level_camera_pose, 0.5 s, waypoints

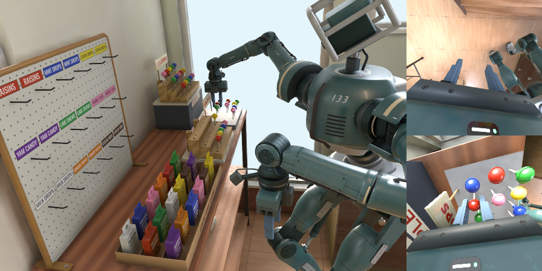R 21 613 1608, 1 100 0, 97 -1 -23, 24. L 121 562 625, 0 100 0, 42 0 91, 53. Base. Camera 686, -4 44 90, 100 9 0
R505653652501600500597499477024 L530640406500600500542500591053 B500500500

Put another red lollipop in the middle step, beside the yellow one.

R505631648501600500597499477021
